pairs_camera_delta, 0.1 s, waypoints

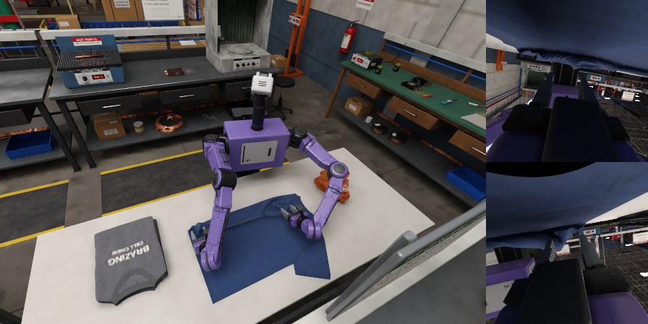R -221 351 1148, -42 -28 86, -90 25 -36, 50. L 243 261 1263, -41 -28 87, -90 24 -35, 50. Base. Camera 1909, 7 -74 -67

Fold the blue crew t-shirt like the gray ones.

R: position x=+10 y=+5 z=-20 rotation rx=-4.9 ry=+1.2 rz=-1.8 | L: position x=+10 y=+5 z=-19 rotation rx=-4.8 ry=+1.0 rz=-2.3 | base forward=+0 left=+0 turn_left=+0.0
